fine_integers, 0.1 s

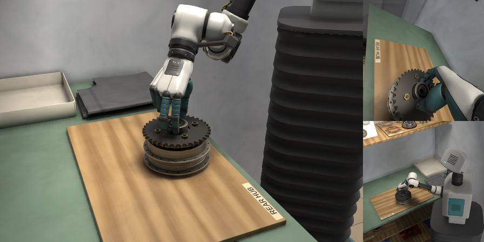R 457 -339 107, -1 -2 -100, 100 -9 -1, 46, tips 15 16 124, 24 76 125, 6 77 125, -11 43 56, -22 42 51. Base. Camera 1164 -125 471, -86 -25 -44, -28 96 0
45715,-33873,10661,23144,21127,-297,4556,1509,1590,12421,2436,7569,12526,567,7723,12536,-1057,4297,5619,-2182,4166,5056,0,0,0

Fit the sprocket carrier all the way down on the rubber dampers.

45714,-33900,10849,23151,21144,-316,6688,1507,-11,12372,2434,9276,12479,567,9378,12486,-1057,4247,5919,-2132,4016,5356,3,4,2
